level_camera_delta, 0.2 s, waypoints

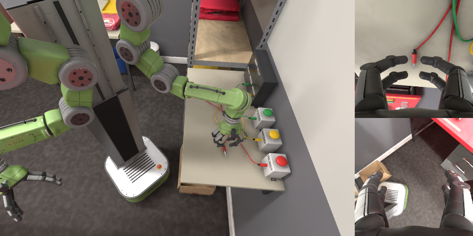R -481 687 126, 49 79 -36, -65 7 -76, 126, tips 18 -74 147, 18 74 147, -18 74 147, -18 -74 147. L 239 735 371, 1 97 -23, 100 0 6, 22, tips 18 19 130, 18 -19 130, -18 -20 130, -18 19 130. Base. Camera 776, 2 82 57, 100 -2 0

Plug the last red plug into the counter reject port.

R501500500 L502537497509500500500t500498500i500501500m500502500r500498500 B500500500
